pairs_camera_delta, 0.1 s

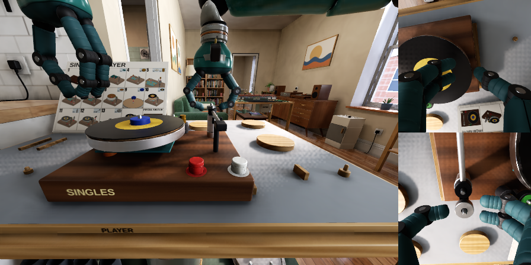R 31 -60 346, -1 95 32, -100 0 -1, 38, tips 0 -28 130, 12 27 131, -12 27 131. L -196 -73 214, 0 95 32, -98 -7 20, 25, tips 0 22 145, 12 -20 147, -12 -21 146. Base. Head 0 19. Camera 176, 0 -95 -32

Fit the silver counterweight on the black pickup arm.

R: position x=+0 y=-3 z=-1 grip=+1 thumb thumb_x=+0 thumb_y=+0 thumb_z=+0 index index_x=+0 index_y=+0 index_z=+0 middle middle_x=+0 middle_y=+0 middle_z=+0 | L: grip=+1 thumb thumb_x=+0 thumb_y=+1 thumb_z=+0 index index_x=+0 index_y=+0 index_z=+0 middle middle_x=+0 middle_y=+0 middle_z=+0 | base forward=+0 left=+0 turn_left=+0.0
